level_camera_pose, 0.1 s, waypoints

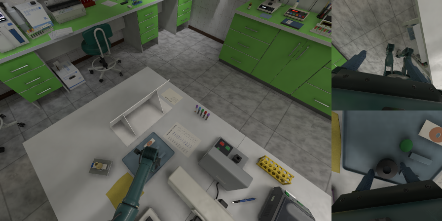R -65 840 178, 0 100 0, 20 0 98, 72. L -937 546 -29, 0 100 0, 99 0 10, 110. Base. Camera 860, 1 84 55, 100 -1 0
R484710294500600500520500598072 L266637243500600500599500510110 B500500500

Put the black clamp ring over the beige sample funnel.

R484710294500600500520500598045
